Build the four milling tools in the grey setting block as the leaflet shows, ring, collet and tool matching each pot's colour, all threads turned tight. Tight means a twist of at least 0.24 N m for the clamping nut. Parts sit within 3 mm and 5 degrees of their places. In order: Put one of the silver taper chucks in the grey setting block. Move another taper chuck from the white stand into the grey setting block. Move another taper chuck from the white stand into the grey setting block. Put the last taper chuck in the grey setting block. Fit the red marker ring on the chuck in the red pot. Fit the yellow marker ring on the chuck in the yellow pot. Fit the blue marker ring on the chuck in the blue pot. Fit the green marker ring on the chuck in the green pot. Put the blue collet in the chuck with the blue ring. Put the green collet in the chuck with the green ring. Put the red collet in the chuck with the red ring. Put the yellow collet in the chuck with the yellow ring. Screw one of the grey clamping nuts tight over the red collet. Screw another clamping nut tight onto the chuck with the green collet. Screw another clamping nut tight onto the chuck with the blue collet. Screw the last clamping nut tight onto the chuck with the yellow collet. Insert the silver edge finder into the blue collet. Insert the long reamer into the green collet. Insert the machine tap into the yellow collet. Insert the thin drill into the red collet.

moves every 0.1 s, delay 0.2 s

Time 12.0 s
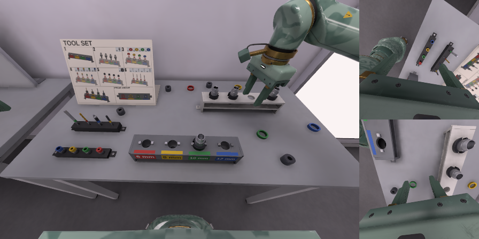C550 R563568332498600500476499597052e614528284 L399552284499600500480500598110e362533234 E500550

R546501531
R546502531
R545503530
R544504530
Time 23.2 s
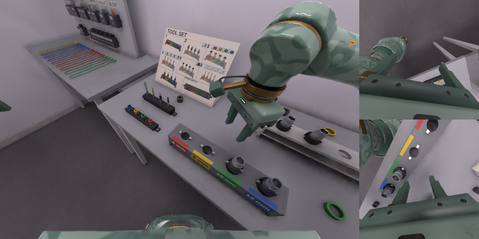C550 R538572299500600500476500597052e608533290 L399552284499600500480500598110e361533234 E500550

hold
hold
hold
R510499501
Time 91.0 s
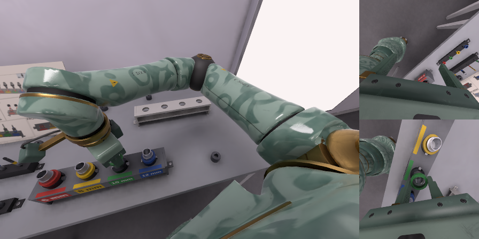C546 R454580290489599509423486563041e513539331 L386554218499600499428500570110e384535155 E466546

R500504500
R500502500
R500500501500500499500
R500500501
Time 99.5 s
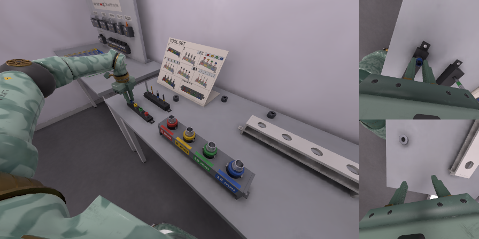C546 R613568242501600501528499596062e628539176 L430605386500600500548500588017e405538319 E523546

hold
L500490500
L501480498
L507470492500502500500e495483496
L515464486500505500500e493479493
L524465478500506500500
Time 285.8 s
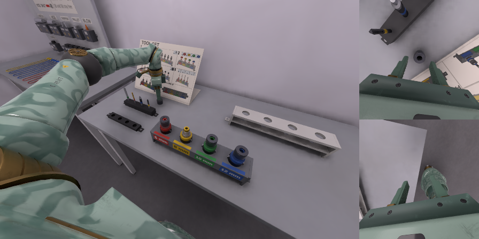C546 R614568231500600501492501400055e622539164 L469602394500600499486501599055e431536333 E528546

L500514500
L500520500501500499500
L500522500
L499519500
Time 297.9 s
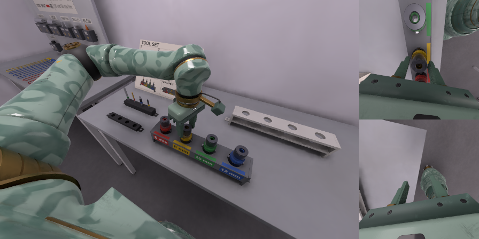C546 R614568231500600500492500400055e622539164 L505584316500600501436500423046e434533333 E528546

L500499500500470500500e499503501
L500500500500485500500
L500500500500495500500
hold
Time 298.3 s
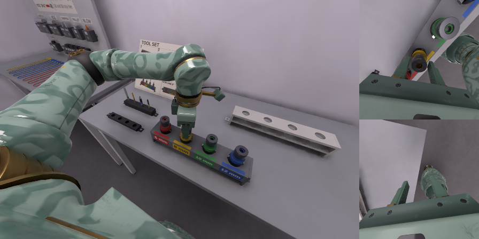C546 R614568231500600500492500400055e622539164 L505584316500600501489501401046e435537334 E528546

L500499499500500500460
L500500499500501500460
L500500500500501500460
L499500500500500500490
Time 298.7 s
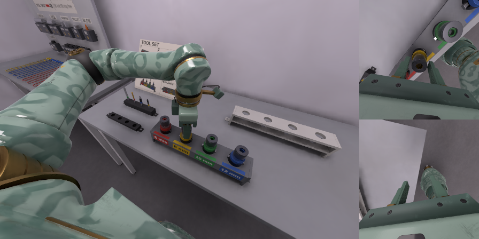C546 R614568231500600501492500400055e622539164 L505583316500600501498501400046e435536334 E528546

L499500500500500500490
L500500500500500500490
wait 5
L500500500500512500500
L500500500500526500500
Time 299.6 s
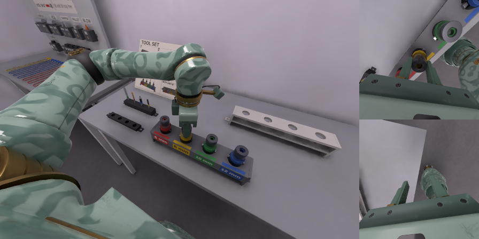C546 R614568231500600500492500400055e622539164 L505583316500600500497500400034e435536334 E528546

L500500500500540500500
L500500500500549500500
L500500500500553500500
L499500500500554500500
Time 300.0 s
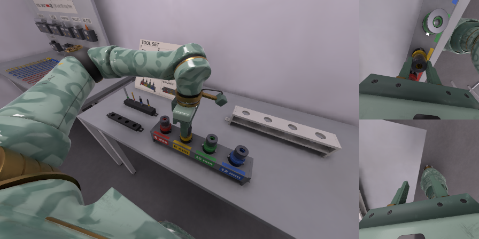C546 R614568231500600500492500400055e622539164 L505583316500600500463500407034e435534334 E528546

L499500500500554500500
L499500500500554500500
L499500499500554500500
L499499499500554500500
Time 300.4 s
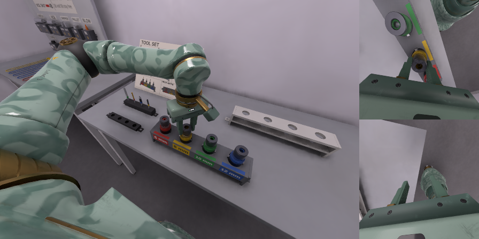C546 R614568231500600500492500400055e622539164 L505584316500600500404500471034e434530333 E528546

L499499499500555500500
L499499499501555500500e499489498
L499499499501554500500
L499499500500555500500
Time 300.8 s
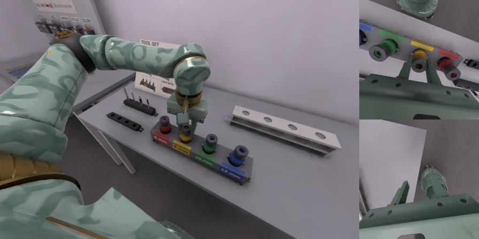C546 R614568231500600500492500400055e622539164 L505584316500600500413500548034e434527332 E528546

L499499500500554501500
L499499500501554500500
L499499499501554500500
L499499500500555500500
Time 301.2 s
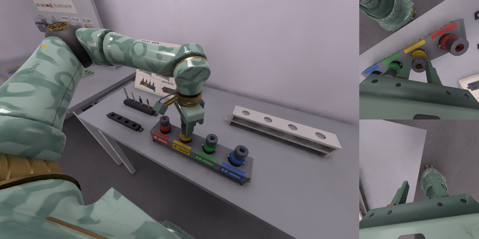C546 R614568231500600500492500400055e622539164 L505584316500600500474500597034e434523332 E528546

L500499500500555500500
L500499500501554500500e501489497
L500499500501554500500
L500499500500554500500
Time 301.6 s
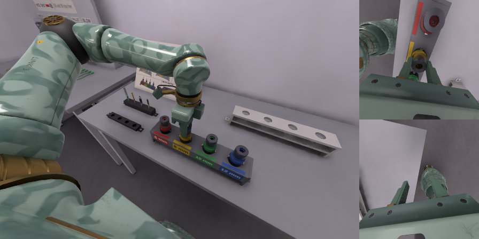C546 R614568231500600500492500400055e622539164 L505584316500600500552500585034e434520331 E528546

L500499500500554500500
L500499500501554500500
L500499500501554500500
L500498500500554500500
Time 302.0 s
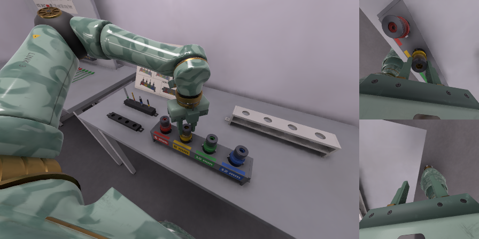C546 R614568231500600500492500400055e622539164 L505584316499600500595500531034e435517330 E528546

L500498500500554500500
L500498500500552500500
L500498500500543500500
L500498500500530500512
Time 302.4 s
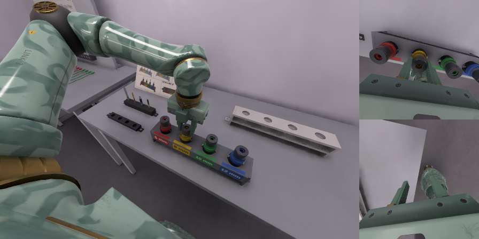C546 R614568231500600500492500400055e622539164 L505584316499600500589501454034e435515329 E528546

L500498500500516500500
hold
hold
L500500499500497500500
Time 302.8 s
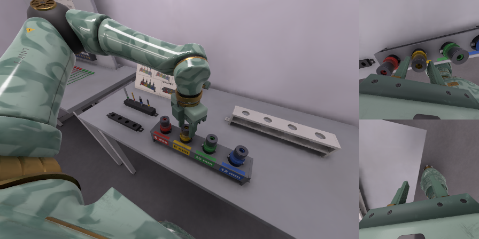C546 R614568231500600500492500400055e622539164 L505584316499600500558500418046e435514329 E528546

L500500499500487500500
L500501500500475500500
L499501500500460500500
L499500500500450500500
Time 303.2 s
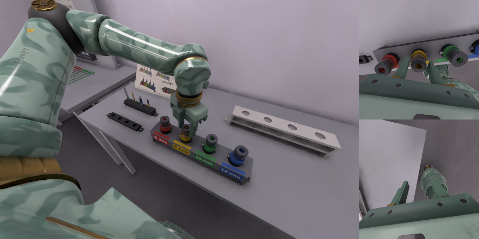C546 R614568231500600500492500400055e622539164 L505584316499600500568500426046e435514329 E528546

L500499500500446499500e500502500
L500499499500446499500
L499500499500445500500
L499500500500445500500
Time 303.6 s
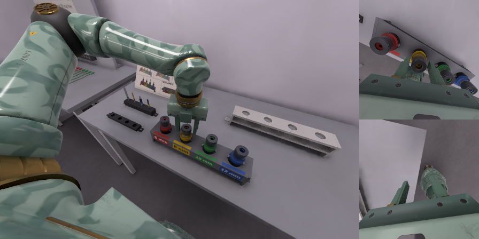C546 R614568231500600500492500400055e622539164 L505584316500600500600500490046e435515330 E528546

L500500500500445500500
L500499499500445500500
L500500499500445500500
L500500500500445500500
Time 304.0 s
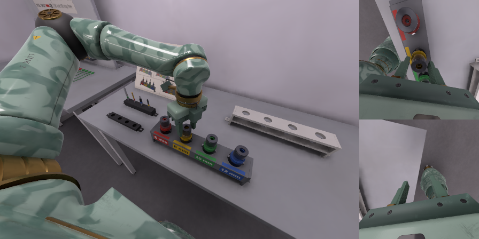C546 R614568231500600500492500400055e622539164 L505584316500600500582500558046e435518330 E528546

L499500500500445500500
L499499500500445500500
L500499499500444500500
L500500500500445500500
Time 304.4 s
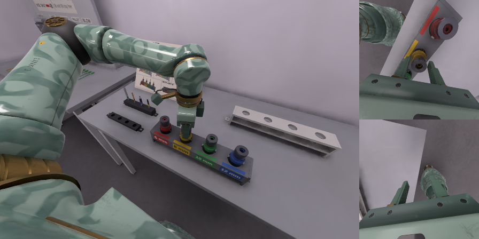C546 R614568231500600500492500400055e622539164 L505584316500600500503500600046e434521331 E528546

L500500500500445500500
L500500500500445500500
L499500500501445500500
L499500499500446500500e499506501
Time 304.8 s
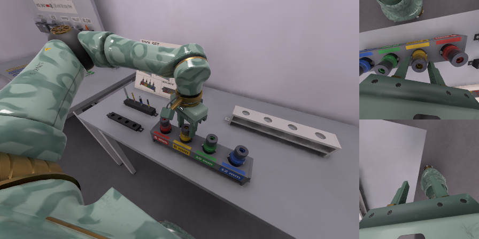C546 R614568231500600500492500400055e622539164 L505584316500600500429500571046e434524332 E528546

L500499499500446500500
L500500499500445500500
L500500500500445500500
L499500500500445500500
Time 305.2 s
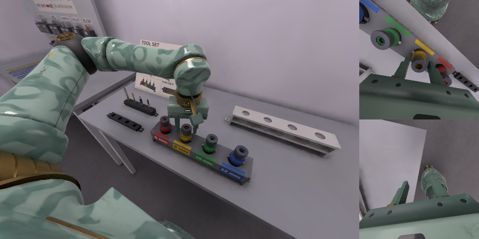C546 R614568232500600500492500400055e622539164 L505584316500600500400500507046e434528333 E528546

L499500500500445500500
L500500499500445500500
L500500499500446500500
L500500500500448500500
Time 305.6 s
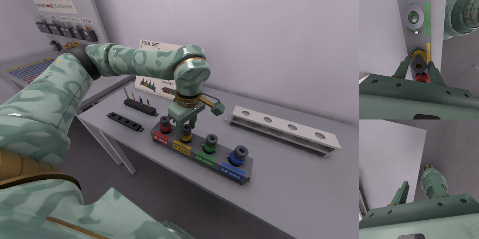C546 R614568231500600500492500400055e622539164 L505584316500600500427500432046e434532333 E528546

L500499500500458500500
L500499500500470500500
L499500500500485500500
L499500499500495500500
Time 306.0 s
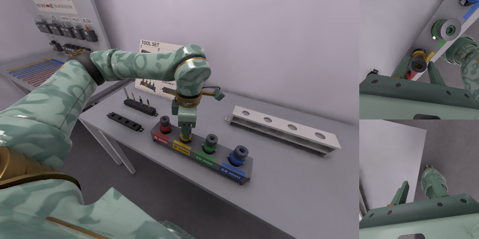C546 R614568231500600500492500400055e622539164 L505584316500600500492500400046e435537334 E528546

hold
L500500499500501500460
L500500500500501500460
L500500500500500500460
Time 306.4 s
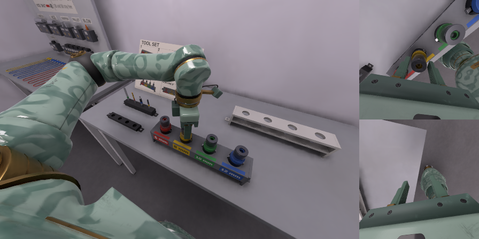C546 R614568231500600500492500400055e622539164 L505584316500600501506501400046e435538334 E528546

L500499500500500500490
L500499500500500500490
L500499500500500500490
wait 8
L500499500500512500500
L500499500500526500500
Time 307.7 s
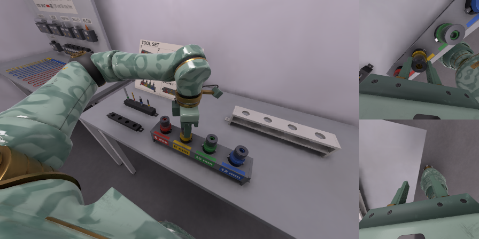C546 R614568231500600500492500400055e622539164 L505584316500600500505500400035e435538334 E528546

L500499500500540500500
L500499500501550500500e499485499
L500499500501554500500
L500499500500555500500
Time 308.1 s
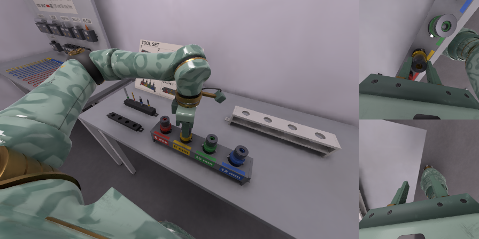C546 R614568231500600500492500400055e622539164 L505584316500600500471500404035e435536334 E528546

L500499500500555500500
L500498500501555500500
L500498500501555500500
L500498500500554500500
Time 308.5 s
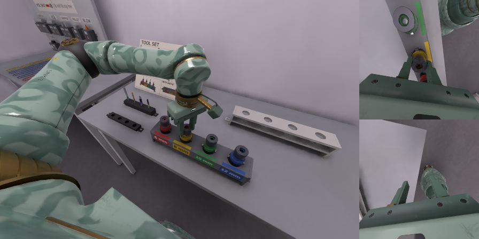C546 R614568231500600500492500400055e622539164 L505584316500600500411500455035e434530333 E528546

L500498500500554500500
L500498500501555500500
L500498500501555499500
L500498500500555500500
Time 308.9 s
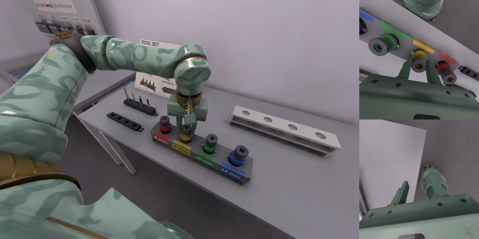C546 R614568231500600500492500400055e622539164 L505584316499600500406500534035e434526332 E528546

L500498500500556500500
L500498500501555500500
L500498500501555499500e500489497
L500498500500555500500
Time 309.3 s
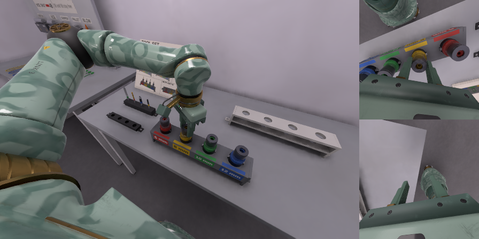C546 R614568231500600500492500400055e622539164 L505584316499600500461500592035e435523332 E528546

L500498500500555500500
R500500499 L500498500500555500500
L500498500501555500500
L500498500501556499500
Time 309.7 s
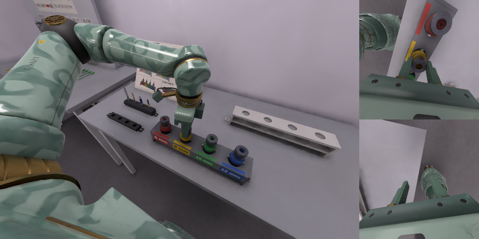C546 R614568231500600500492500400055e622539164 L505584316499600500540500592035e435520331 E528546

L500498500500555500500
L500498500500555500500
L500497500501555500500
L500497500501555500500
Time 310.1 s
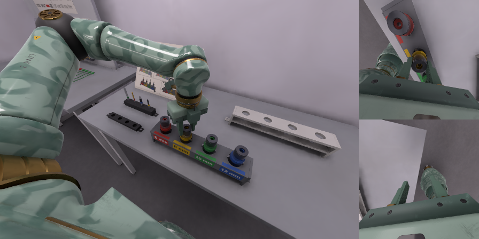C546 R614568231500600500492500400055e622539164 L505584316500600500590500543035e435517330 E528546

L500497500500554500500
L500498500500553500500
L500498500501543500500
L500497500501529500512
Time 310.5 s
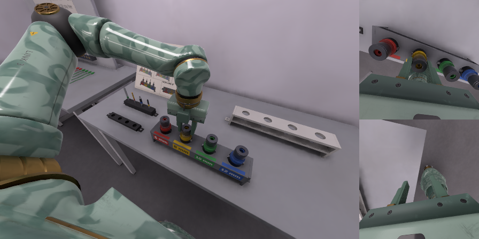C546 R614568231500600500492500400055e622539164 L505584316500600500593501464035e435515329 E528546

L500497500500515500500
L500498500500506500500
hold
L500500500500497500500
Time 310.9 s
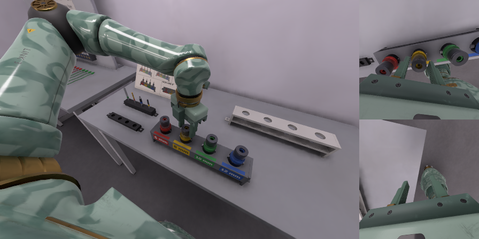C546 R614568231500600500492500400055e622539164 L505584316500600500559500420047e435514329 E528546

L500500499500487500500e501497499
L499500499500475500500
L499500499500460500500
L499500500500450500500
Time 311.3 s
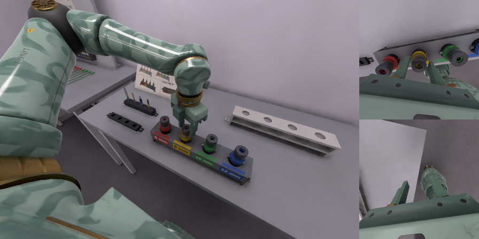C546 R614568231500600500492500400055e622539164 L505584316500600500565501424047e435514329 E528546

L500500500500446499500
L500500500500445499500
L500500500500445500500
L500500500500445500500
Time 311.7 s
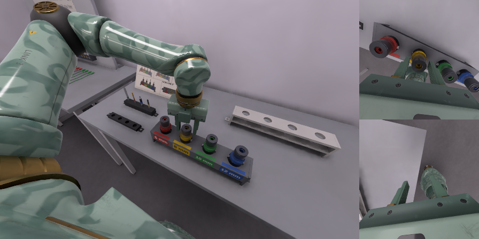C546 R614568231500600500492500400055e622539164 L505584316500600501598500481047e435515330 E528546

L499499499500445500500
L499499499500445500500
L499500500500445500500
L500500500500445499500
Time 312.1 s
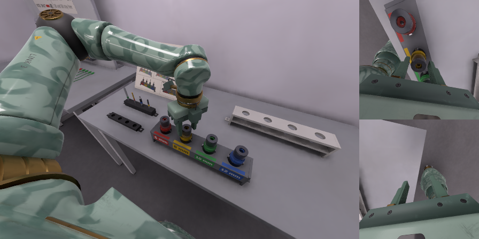C546 R614568231500600500492500400055e622539164 L505584316500600501581500559047e435518330 E528546

L500500500500445499500
L500499499500445500500e501503501
L500500499500445500500
L500500500500445500500
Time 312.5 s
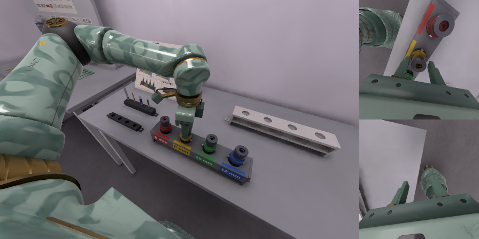C546 R614568231500600500492500400055e622539164 L505584316500600501513499599047e434521331 E528546

L499500500500445500500
L499499500500445500500
L500499499500445500500
L500500499500445500500
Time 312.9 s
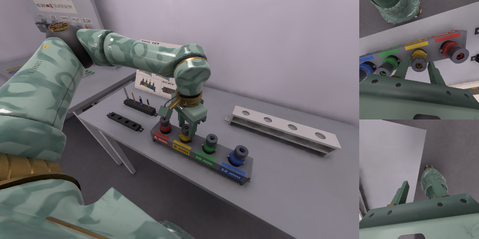C546 R614568231500600500492500400055e622539164 L505584316500600500436499577047e434524332 E528546

L500500500500445500500
L500500500500445500500
L499500500500446500500
L499500499500446500500
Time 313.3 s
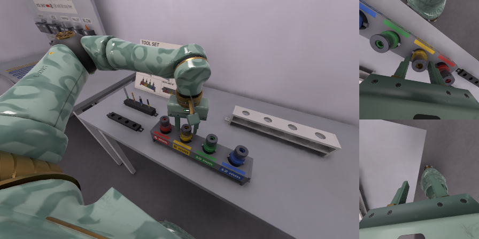C546 R614568231500600500492500400055e622539164 L505584316500600500400500506047e434528333 E528546

L500499500500445500500
L500500500500445500500
L500500499500446500500
L499500499500448500500e500508501
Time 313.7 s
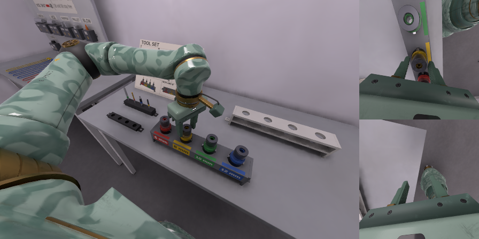C546 R614568231500600500492500400055e622539164 L505584316500600500421500439047e435532333 E528546

L499500500500457500500
L500500500500471500500
L500499499500485500500
L500499499500495500500
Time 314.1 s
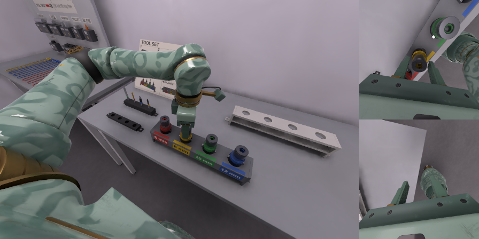C546 R614568231500600500492500400055e622539164 L505584316500600501493501400047e435536334 E528546

hold
L500500500500500500460
L500500500500500500460
L499500500500500500460
hold
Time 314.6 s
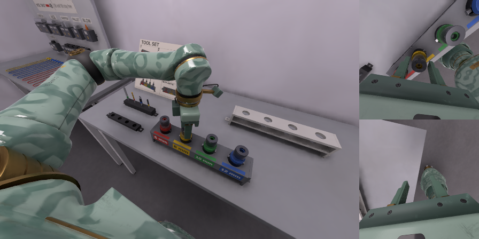C546 R614568231500600500492500400055e622539164 L505584316500600500507500400047e435536334 E528546

L500499500500501500463
hold
L500499500500500500500
hold
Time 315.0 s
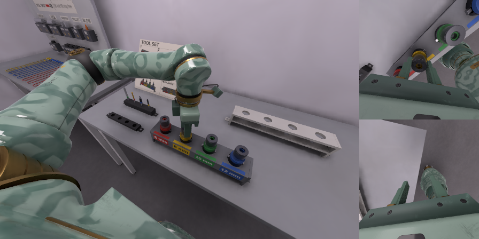C546 R614568231500600500492500400055e622539164 L505584316500600500506500400035e435536334 E528546

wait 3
L500499500500512500500
L500499500500525500500
L500499500500538500500
L500499500500547500500
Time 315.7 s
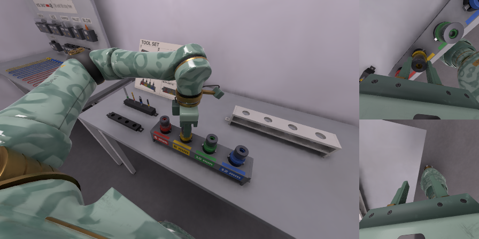C546 R614568231500600500492500400055e622539164 L505584316500600500500500400035e435536334 E528546

L500499500500551500500
L500499500500552500500
L500499500501552500500
L500499500501552500500
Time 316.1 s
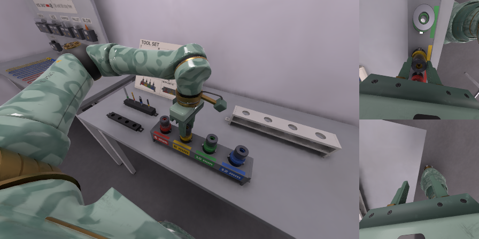C546 R614568231500600500492500400055e622539164 L505584316500600500432500427035e435533333 E528546

L500499500500552500500
L500499500500552500500
L500499500501552500500
L500499500501552500500e498488498
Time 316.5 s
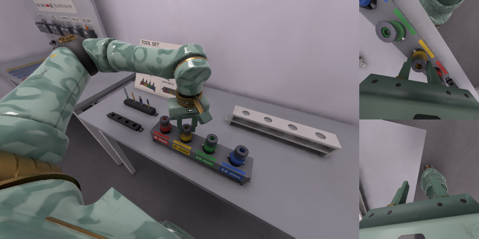C546 R614568231500600500492500400055e622539164 L505584316500600500401500486035e435529333 E528546

L500499500500552500500
L500499500500552500500
L500499500501552500500
L500499500501552500500
